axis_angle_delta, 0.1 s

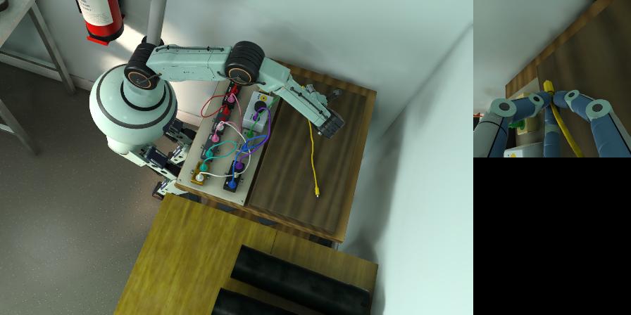R 508 181 872, -37 74 -56, 26 -49 -83, 4, tips 0 -10 147, 9 6 147, -8 5 147. Base. Camera 440 -784 2196, -7 43 -90, 95 31 8

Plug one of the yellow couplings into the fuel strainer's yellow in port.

position: -0.2 0.3 0.2; rotation: -0.92 -0.39 0.09 2.7; gripper: 0.1; thumb: 0.0 0.1 0.0; index: -0.2 -0.1 -0.1; middle: 0.1 -0.1 -0.1
base: 0.0 0.0 0.0
